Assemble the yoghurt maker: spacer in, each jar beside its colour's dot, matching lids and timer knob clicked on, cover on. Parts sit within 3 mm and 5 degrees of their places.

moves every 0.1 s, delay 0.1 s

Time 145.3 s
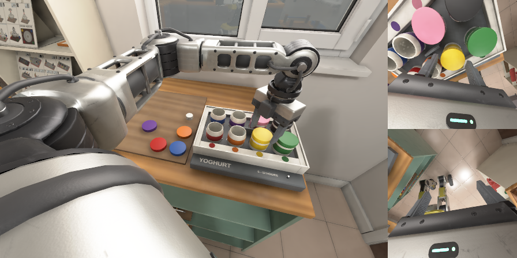C545 R596543226500600500570500428110e598506156 L549582331500600500551500414066e479532345 E546545

L474485509
L463496512500500500504
L456503514
L453505515
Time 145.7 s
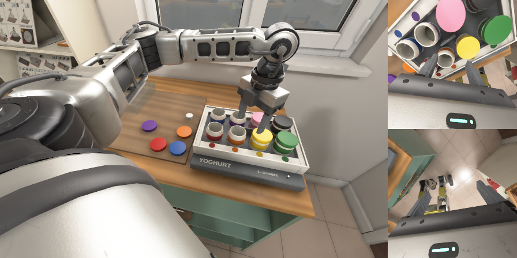C545 R596543226500600500570500428110e598506156 L535579336501600500551500414066e463531347 E546545

L452506515
L452506515
L452506515
L452505516
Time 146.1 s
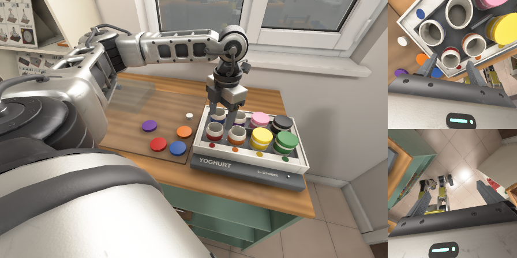C545 R596543226500600500570500428110e598506156 L513582343501600500551500414070e441532345 E546545

L453505516
L452506515
L452505515
L452505516
